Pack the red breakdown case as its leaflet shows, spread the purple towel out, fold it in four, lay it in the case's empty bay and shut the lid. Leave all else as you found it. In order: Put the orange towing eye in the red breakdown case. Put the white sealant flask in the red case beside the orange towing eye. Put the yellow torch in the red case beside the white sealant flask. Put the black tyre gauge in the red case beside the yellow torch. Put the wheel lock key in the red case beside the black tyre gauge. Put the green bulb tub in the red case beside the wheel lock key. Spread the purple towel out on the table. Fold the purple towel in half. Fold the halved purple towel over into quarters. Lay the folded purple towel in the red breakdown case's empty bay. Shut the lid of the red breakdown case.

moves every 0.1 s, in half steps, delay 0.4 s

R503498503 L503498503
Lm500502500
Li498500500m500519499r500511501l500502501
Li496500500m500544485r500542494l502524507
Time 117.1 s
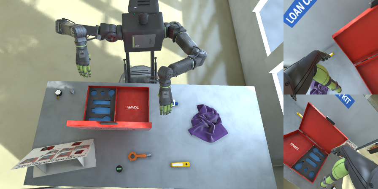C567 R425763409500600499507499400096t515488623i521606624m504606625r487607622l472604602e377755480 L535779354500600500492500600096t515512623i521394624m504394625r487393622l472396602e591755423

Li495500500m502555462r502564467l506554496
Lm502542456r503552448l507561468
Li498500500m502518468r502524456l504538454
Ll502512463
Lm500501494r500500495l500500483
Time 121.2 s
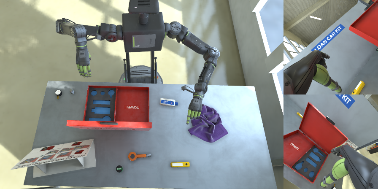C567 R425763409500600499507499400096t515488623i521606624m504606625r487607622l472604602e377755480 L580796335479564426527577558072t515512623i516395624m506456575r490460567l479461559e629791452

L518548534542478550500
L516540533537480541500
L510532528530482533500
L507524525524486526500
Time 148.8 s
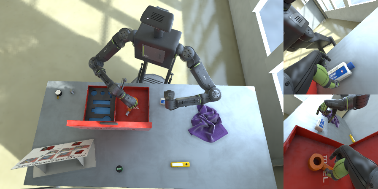C567 R487852382505600498589495455022t515521624i515573625m506543574r490540566l479539559e420820451 L560845389501600503485503401051t515498624i515409626m506456574r490459566l478461559e623799379

Rt501508498i501491498m500500499r500500499l500500499
Rt502518494i503481493m500500497r500500497l500500497
Rt503529488i505472487
R501494502t504531487i506470486m500500497r500500497l501500497
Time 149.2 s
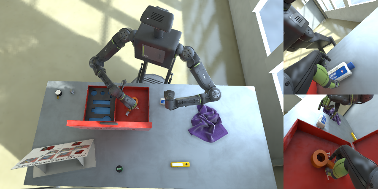C567 R486857382504600498589495455012t515528624i515566626m506543574r490540566l479539560e421822453 L559845389501600503485503401051t515498624i515409626m506456574r490459566l478461559e623799379

R501476502t504531486m500500497r500500497l501501498
R501454502t504531486i505469485m500500497r500500497l501501498
R496428499498502499500m500500497r500500497l500500498
R486410496499508498500t504530487i505471486m500500497r500500497l500500498
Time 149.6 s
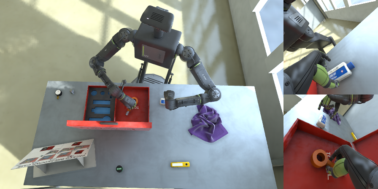C567 R486858382504600498589495455006t515532623i517562625m506544571r490540563l479539557e421822453 L559845389501600503485503401051t515498624i515409626m506456574r490459566l478461559e623799379

R457418479500526500500t504528489i505473488m500500497l500500498
R427440463500544500500t504526490i505474489m500500497r500501497l500501498
R405466453500556500500t504525490i503475489m500500497l500501498
R395484447500562500500t504524490i504476490m500501498
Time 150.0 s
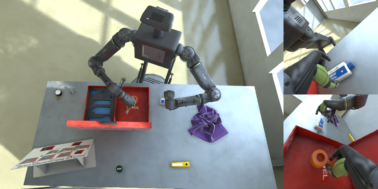C567 R485847382505600497588495454006t515532624i515562625m506544568r490540560l479540554e419819452 L559845389501600503485503401051t515498624i515409626m506456574r490459566l478461559e623799379

R390494444500566500500t503523491i504477491m500501498r499501499l500501499
R392496444500566500500i504478491
R395498445500564500500r499501499
R399502446498562501500r500502499
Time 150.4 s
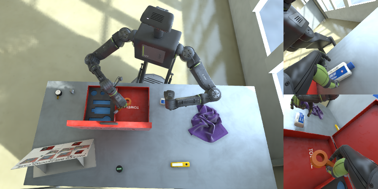C567 R468836373503600496567495426006t515532624i515562625m507544564r491541557l478541552e415812453 L559845389501600503485503401051t515498624i515409626m506456574r490459566l478461559e623799379

R412518455498554501500
R431534464499542502500
R461542480501524502500
R490540495
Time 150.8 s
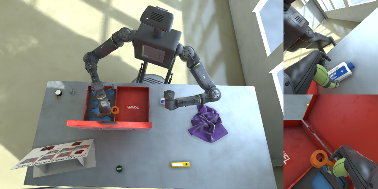C567 R444837361502600496524495403007t515532624i515563625m507545563r490542556l478542551e413811455 L559845389501600503485503401051t515498624i515409626m506456574r490459566l478461559e623799379

R503524503
hold
R502494501498500501500
hold
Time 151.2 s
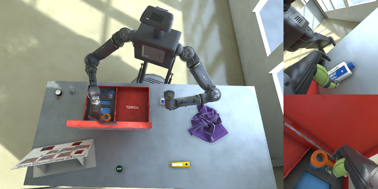C567 R431845354500600495497495400007t515532624i515563625m507545563r490543556l478542551e414812453 L559845389501600503485503401051t515498624i515409626m506456574r490459566l478461559e623799379

hold
R498498501500498506500
R496500499501498512500
R493500498503498516500
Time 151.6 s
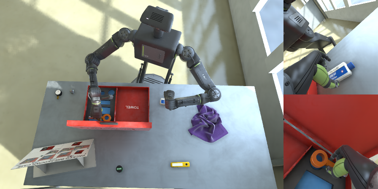C567 R432847355500600495498495400007t515532624i515563625m507545563r490543556l478542551e415814454 L559845389501600503485503401051t515498624i515409626m506456574r490459566l478461559e623799379

R493502498501498516500
R496508499499498511500
R498512501500498506500
R504508501
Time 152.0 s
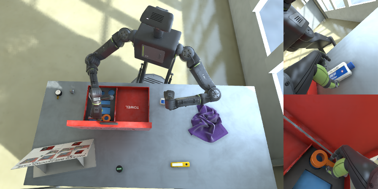C567 R431848354494600496499496400007t515532624i515563625m507545563r490543556l478542551e415814454 L559845389501600503485503401051t515498624i515409626m506456574r490459566l478461559e623799379

R509502502500500500500
R511498501499500498500
R509498502499500496500
R503498503500500492500
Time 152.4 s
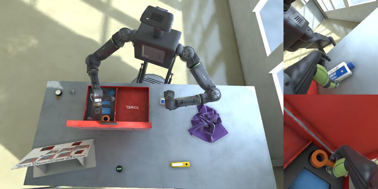C567 R429851354487599496501496400007t515532624i515563625m507545563r490543556l478542551e416814453 L559845389501600503485503401051t515498624i515409626m506456574r490459566l478461559e623799379

R499500502501500489500
R499500502499500490500
R499500502499500490500
R497500503499500490500
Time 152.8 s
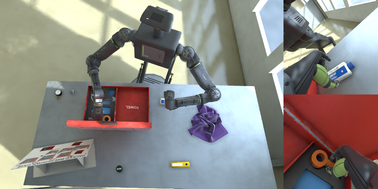C567 R431851353489599496500496400007t515532624i515563625m507545563r490543556l478542551e416815452 L559845389501600503485503401051t515498624i515409626m506456574r490459566l478461559e623799379

R496502501501500489500
R494502502501500489500
R496502501500500492500t503524491i504477491
R496502501501500496500t503525491
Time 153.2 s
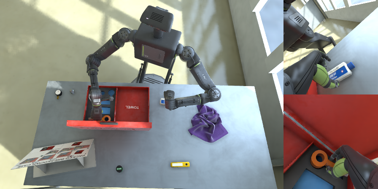C567 R431852354497600495500495400007t515532624i515563625m507545563r490543556l478542551e416815453 L559845389501600503485503401051t515498624i515409626m506456574r490459566l478461559e623799379

hold
hold
R499498504500504500500
R497494505500506500500
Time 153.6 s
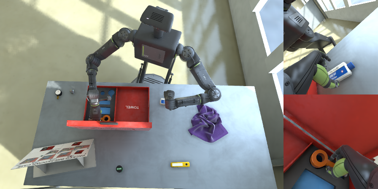C567 R430853353504600495500495400007t515531624i515562625m507545563r490543556l478542551e416815454 L559845389501600503485503401051t515498624i515409626m506456574r490459566l478461559e623799379

R497494505500506500500
R499494504500504500500
R501494504500504500500t504523491i504479492
R501498504t503518494i503484494
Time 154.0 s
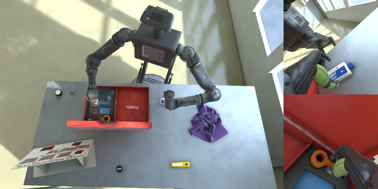C567 R430852354504600495498495400007t515531624i515562625m507545562r490543556l478542551e416815454 L559845389501600503485503401051t515498624i515409626m506456574r490459566l478461559e623799379

Rt501506499i501494499
Rt499499500i499501500
Rt499497500i499503500
Rt500496500i500503500
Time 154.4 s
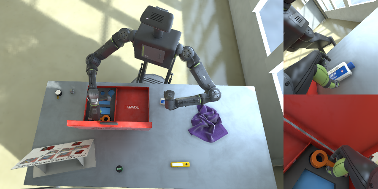C567 R429853354504600496495496400007t515531624i516562625m507545563r490543556l478542551e416816455 L559845389501600503485503401051t515498624i515409626m506456574r490459566l478461559e623799379

hold
Rt500497500i500501500m500500502r500499501l500499501
Rm500499506r500499502l500500503
R501496502t500499500i500501500m500498507r500498506l500499504
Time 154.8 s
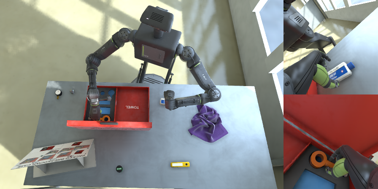C567 R429853354504600495495496400011t515529624i515565625m507545563r490543556l478542551e416816455 L559845389501600503485503401051t515498624i515409626m506456574r490459566l478461559e623799379

R501484502m500499506r500499504l501497504
R501468504m500501504r500498506l501498505
R502456514m500501504r500499505e485480504
R500452523m500500502
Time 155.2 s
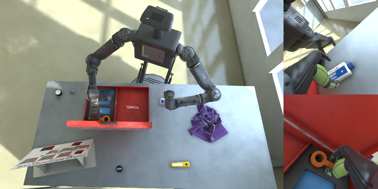C567 R429853354504600496495496400014t515526624i515567625m507544566r490542557l478541553e416816455 L559845389501600503485503401051t515498624i515409626m506456574r490459566l478461559e623799379

R500460529m500500502r500500502l500500502
R500470529m500500502r500500501
R501486518
R502494508
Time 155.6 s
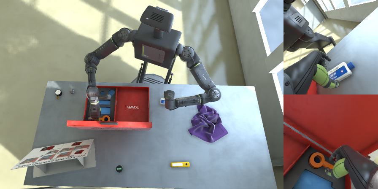C567 R430846356504600495495496400015t515526624i515568625m507544572r490540564l479539558e414813455 L559845389501600503485503401051t515498624i515409626m506456574r490459566l478461559e623799379

R501498502
hold
R498498501t500496500i499504500
R490502493
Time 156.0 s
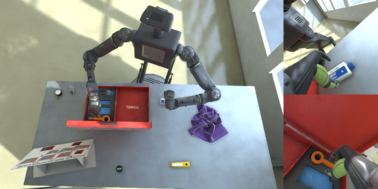C567 R430841361504600495495496400015t515526624i515568625m507544574r490540566l478539560e411811459 L559845389501600503485503401051t515498624i515409626m506456574r490459566l478461559e623799379

R479506485
R471510479i500501500
R468512476
R474518481
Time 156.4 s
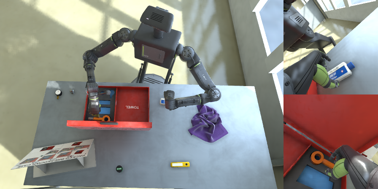C567 R429841360504600496495496400018t515524624i515570625m507544574r490540566l478539560e411811459 L559845389501600503485503401051t515498624i515409626m506456574r490459566l478461559e623799379

R482522489
R490524495
R498526499
R501524502
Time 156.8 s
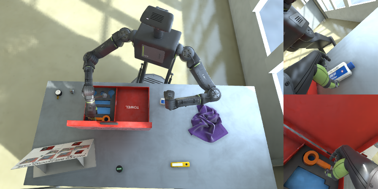C567 R423844355504600496495496400021t515522624i515571625m507544574r490540566l478539560e412811456 L559845389501600503485503401051t515498624i515409626m506456574r490459566l478461559e623799379

R501522504
R501512502
hold
hold
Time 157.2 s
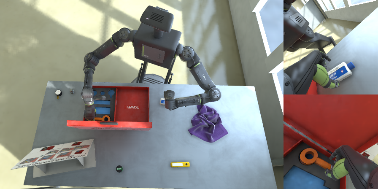C567 R421850354504600496495496400021t515522624i515571625m507544574r490540566l478539560e413812455 L559845389501600503485503401051t515498624i515409626m506456574r490459566l478461559e623799379

Rt500505500i500495500
hold
Rt500505500i500494500
Rt500504500i500494500
Rt500504500
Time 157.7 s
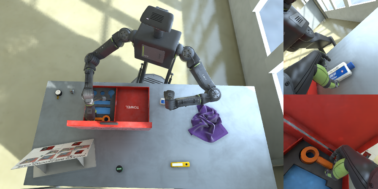C567 R421852354504600496495496400021t515522624i515571625m507544574r490540566l478539560e414814455 L559845389501600503485503401051t515498624i515409626m506456574r490459566l478461559e623799379

Rt500504500
Rt501504499i501495498m500500499l501500499
Rt501510497i502489496m500500497r500500497l501500497
Rt501513496i502486495
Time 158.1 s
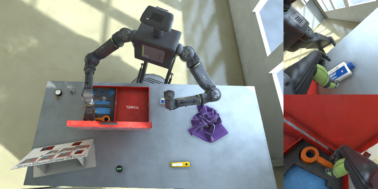C567 R421852354504600496495496400011t515528624i515564626m507544574r490540566l478539560e414814455 L559845389501600503485503401051t515498624i515409626m506456574r490459566l478461559e623799379

R505496503t501514496i502486496m500500497r500500497
R509496502t501511497i502489497l500500499
Rt501503499i501496499m500500501r500500501l500500501
R504496501498500501500t500499500i500501500
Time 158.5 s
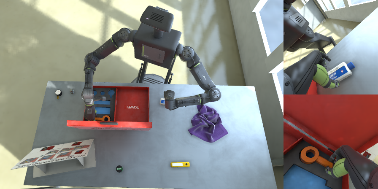C567 R421852354504600496495496400008t515529624i516562625m507544573r490540564l479539558e414814455 L559845389501600503485503401051t515498624i515409626m506456574r490459566l478461559e623799379

Rt500497500i500504500
Rt500497500
Ri500504500
Ri499503500m500500501r500500501l500500501
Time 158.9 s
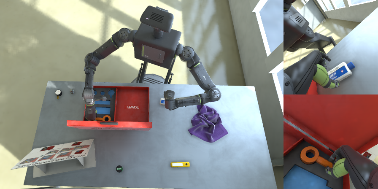C567 R422853354504600496495496400009t515529624i516562625m507544571r490540563l479539557e414814455 L559845389501600503485503401051t515498624i515409626m506456574r490459566l478461559e623799379

Ri499503500r500500502
R501494502m499500501l500500501
R501480502
R500462506m500500501l500500501
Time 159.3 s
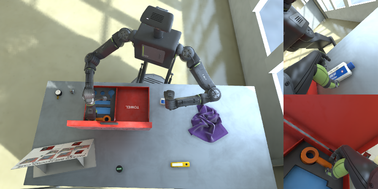C567 R422852354504600495495495400014t515526624i516566625m507544572r490540564l479539558e414814456 L559845389501600503485503401051t515498624i515409626m506456574r490459566l478461559e623799379

R499450519
R497446534
R497454540
R497468538
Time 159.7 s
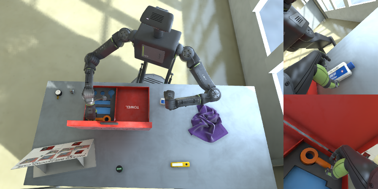C567 R422850354504600495495495400015t515525624i515568625m506544574r490540566l479539559e414813455 L559845389501600503485503401051t515498624i515409626m506456574r490459566l478461559e623799379

R498482523
R500494508
hold
hold
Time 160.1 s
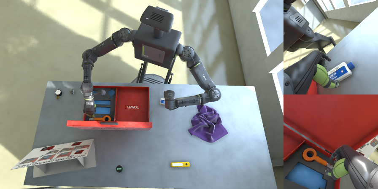C567 R421840361504600495495495400016t515525624i515568625m507544574r490540566l478539560e410810460 L559845389501600503485503401051t515498624i515409626m506456574r490459566l478461559e623799379

L496512501
L494526500t500498500i500502500
L493538498502500501500t500495500i500503500r500500499
L493542498t500498500i500502500r500501500
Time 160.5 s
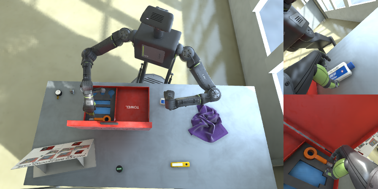C567 R421839363504600495495495400016t515525624i515568625m507544574r490540566l478539560e409809462 L559845389501600503485503401051t515498624i515409626m506456574r490459566l478461559e623799379

L496540501t500494500i500504500r500500499
L501530502t500501500i500499500r500500501
L502516501r500499500
Lr500500501
